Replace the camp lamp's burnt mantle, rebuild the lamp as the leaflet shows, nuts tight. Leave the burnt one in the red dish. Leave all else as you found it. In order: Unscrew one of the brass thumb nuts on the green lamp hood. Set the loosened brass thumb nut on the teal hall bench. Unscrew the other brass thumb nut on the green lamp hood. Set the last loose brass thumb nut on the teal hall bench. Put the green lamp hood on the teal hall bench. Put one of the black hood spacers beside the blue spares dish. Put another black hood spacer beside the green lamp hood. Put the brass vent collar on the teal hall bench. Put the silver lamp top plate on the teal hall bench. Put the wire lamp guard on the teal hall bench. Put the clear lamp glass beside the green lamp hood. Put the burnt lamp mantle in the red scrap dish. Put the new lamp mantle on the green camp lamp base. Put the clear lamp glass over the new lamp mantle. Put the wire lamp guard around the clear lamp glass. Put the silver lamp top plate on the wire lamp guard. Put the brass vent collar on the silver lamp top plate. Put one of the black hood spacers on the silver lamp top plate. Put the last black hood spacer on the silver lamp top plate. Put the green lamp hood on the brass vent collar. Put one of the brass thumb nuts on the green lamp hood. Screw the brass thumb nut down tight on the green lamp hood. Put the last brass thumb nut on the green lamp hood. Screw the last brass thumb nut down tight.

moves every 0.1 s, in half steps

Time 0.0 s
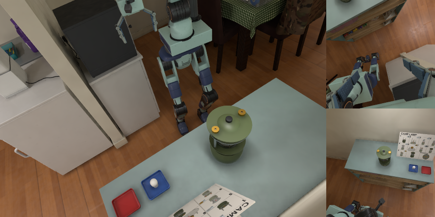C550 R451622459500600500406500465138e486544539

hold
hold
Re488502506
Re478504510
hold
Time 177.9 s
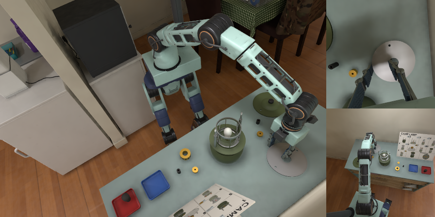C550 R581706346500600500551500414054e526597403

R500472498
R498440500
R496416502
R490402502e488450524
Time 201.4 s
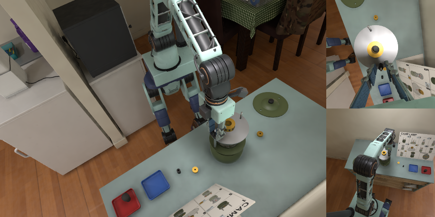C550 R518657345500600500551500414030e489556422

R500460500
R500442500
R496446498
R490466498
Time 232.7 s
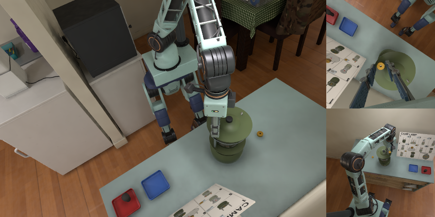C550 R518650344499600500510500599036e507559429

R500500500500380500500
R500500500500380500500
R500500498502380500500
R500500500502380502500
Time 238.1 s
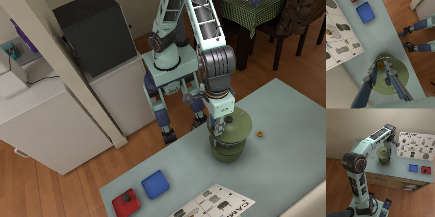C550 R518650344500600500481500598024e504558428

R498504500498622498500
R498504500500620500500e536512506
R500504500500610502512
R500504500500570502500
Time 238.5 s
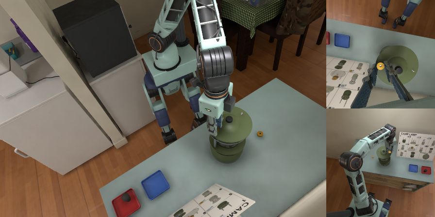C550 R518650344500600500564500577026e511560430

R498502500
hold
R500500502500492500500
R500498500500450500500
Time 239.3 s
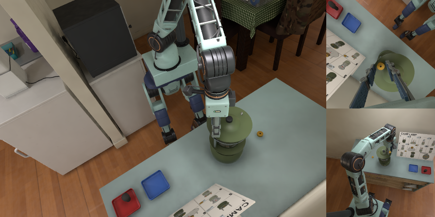C550 R518650344500600500499500600037e506558429

R500500500500382500500
R500500498500380500500
R500500500500380500500
R500500500500382502500
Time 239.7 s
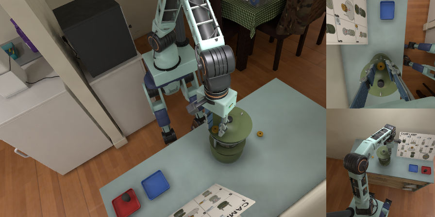C550 R518650344500600500421500562037e500556427

R500500500500380502500
R500500500502382500500
R500500500502382500500
R500500500500382502500
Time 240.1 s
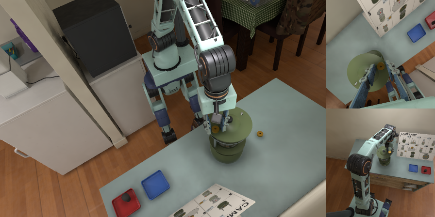C550 R518650344500600500401500488037e495556426

R500500500500382502500e488500496
R500500500502380502500
R500500500502382500500
R498500500502380500500
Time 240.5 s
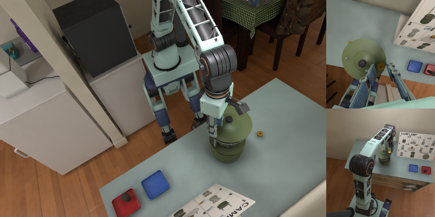C550 R518650344500600500457500410037e492555425

R500500500500380500500
R502500500500380502500
R500498500500380502500
R500498500502380500500
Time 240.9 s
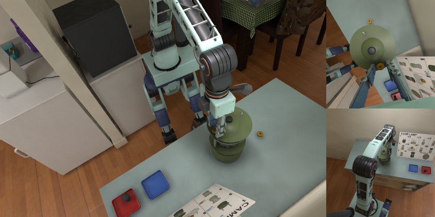C550 R518650344500600500534500406037e488555423

R500500500502380500500
R500500500500380500500
R500500500500390500500
R500500500500430500500
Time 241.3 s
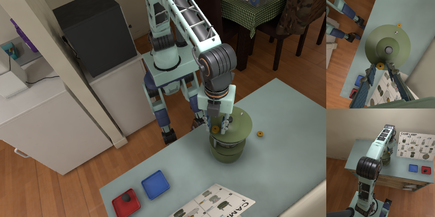C550 R518649344500600500597500476037e484555422

hold
hold
hold
R500500500500500500484
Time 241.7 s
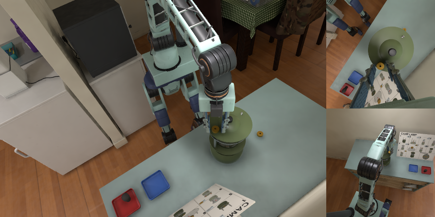C550 R518650344500600500599500487037e483555422

hold
hold
hold
hold
hold
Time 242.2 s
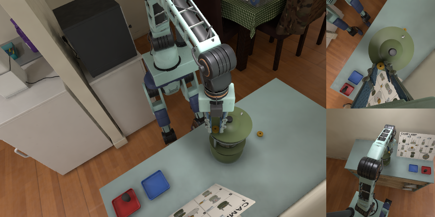C550 R518650344500600500599500487025e483555422

R502500500500528500494
R500500500500574500500
R502502500498608500500
R502502500498618500500
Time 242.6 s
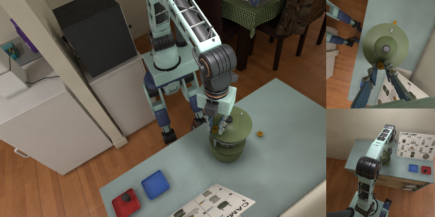C550 R518650344500600500583500444024e485555422

R502502500498620498500e524500508
R502502500500620498500
R502504500500620498500
R502504500500620498500
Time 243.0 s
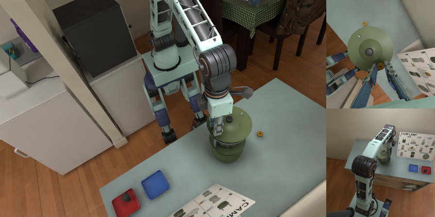C550 R518650344500600500507500400024e489555424

R500502500500618500500
R500502500500620500500
R500502500498620500500
R500502500498620500500
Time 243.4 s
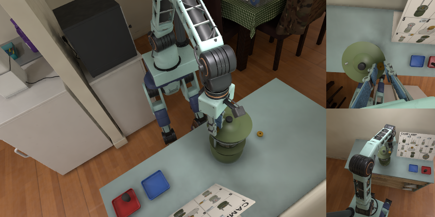C550 R518650344500600500426500432023e493556425

R500502500500620498500
R500502500500620498500
R500502502500620500500e526504508
R500502502498620500500
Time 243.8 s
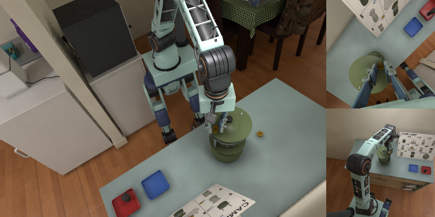C550 R518650344500600500400500504023e498556426

R500502502498620500500
R502502502500618498500
R502502502500618498500
R502502502500618498500
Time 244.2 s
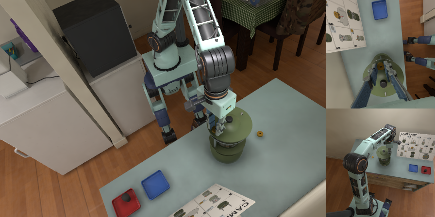C550 R517650344500600500450500587023e502557428

R502502500500620500500
R502502500498620500500e532510508
R502502500498620500500
R502502500498620500500
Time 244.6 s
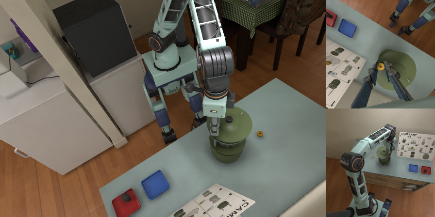C550 R517650344500600500536500593023e508559429

R502502500500594500513
R502502500500544500500
hold
hold
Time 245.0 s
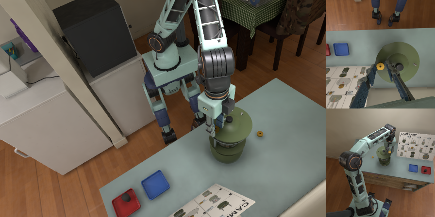C550 R518650344500600500572500569036e511561430

hold
R500500500
R500498500500474500500
R500498500500426500500
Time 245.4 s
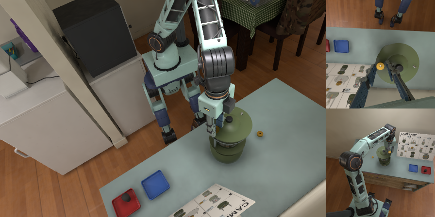C550 R518650344500600500566500575036e511560430

R498498500500392500500
R498500500500382500500
R500498500500380500500
R502500500500380500500
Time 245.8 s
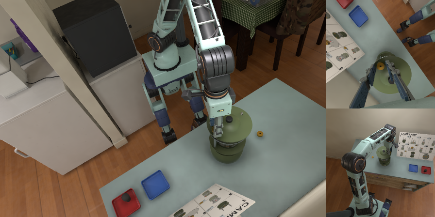C550 R518650344500600500488500599036e504558429

R500500500500382502500
R500500500500380502500
R500500500502380500500
R500500500502380500500e486498494
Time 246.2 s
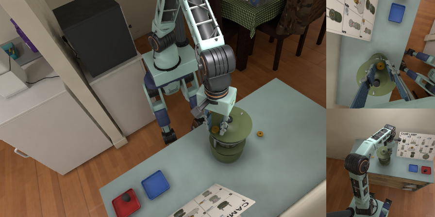C550 R518650344500600500409500542036e499556427

R500500498500382500500
R502500500500382502500
R500500500500382502500
R500500500502380502500
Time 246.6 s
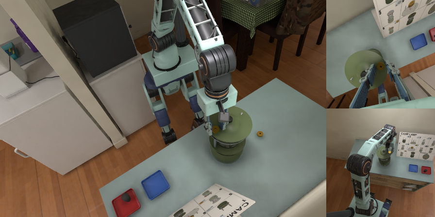C550 R518650344500600500410500457036e495556426

R500500500502380500500
R500500500502378500500
R500500500500380500500
R500500500500380502500
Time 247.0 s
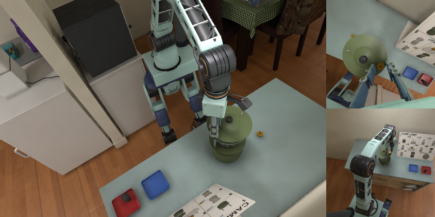C550 R518650344500600500479500402036e491555425

R500498500500380502500
R500500500502382502500
R498500500502382500500
R500500500502380500500
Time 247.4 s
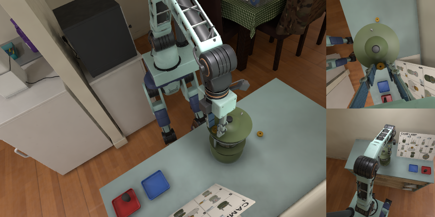C550 R518650344500600500563500422036e487555423

R500498500500380500500
R500500500500380502500
R500500500500408500500
R500500500500454500500
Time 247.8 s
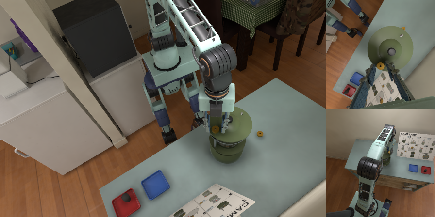C550 R518650344500600500599500485036e483555422

hold
hold
R500500500500502500484
hold
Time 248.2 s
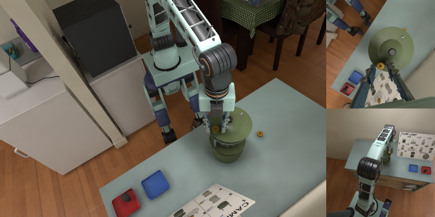C550 R518650344500600500599500487033e483555422

hold
hold
hold
hold
R500500500500508500494
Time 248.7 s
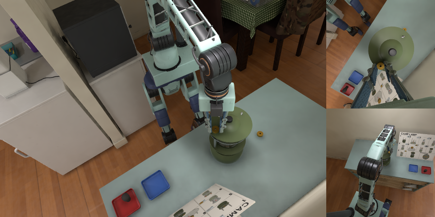C550 R518650344500600500599500487024e483555422

R500502500500548500500
R500502500500594498500
R502504500500616498500e524498508
R502504500498618500500
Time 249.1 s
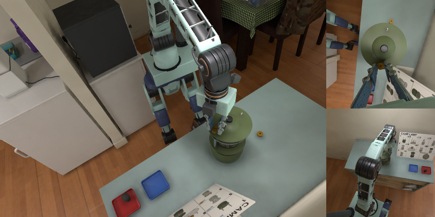C550 R518650344500600500576500435024e486555423

R502504500498620500500
R502504500500620498500
R502504500500620498500
R502504500500620500500
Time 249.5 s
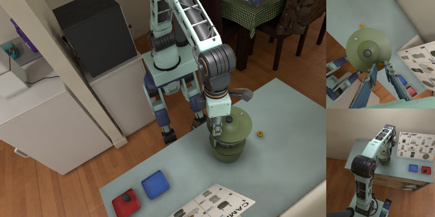C550 R518650344500600500495500400024e490555424

R502504500500618500500
R502504500498620498500
R502504500498620498500
R502504500500620500500
